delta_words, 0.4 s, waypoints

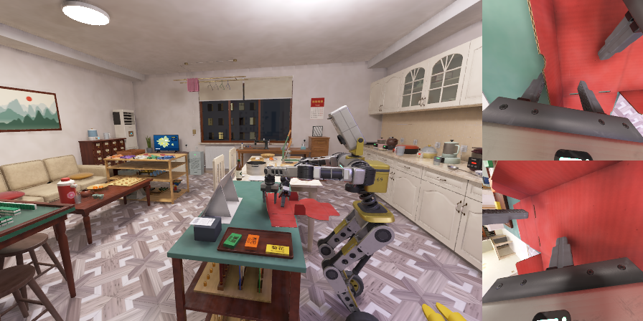R 278 556 1300, -22 71 -67, -11 66 74, 0. L 184 512 1269, 1 100 0, 92 -1 -39, 62. Base. Camera 1353, 0 18 98, 100 1 0

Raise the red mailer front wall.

R right 1 down 27 tipaway 2 tipright 1 open 1 L right 23 up 6 near 14 tipaway 11 ccw 11 tipright 3 close 19 B500500500
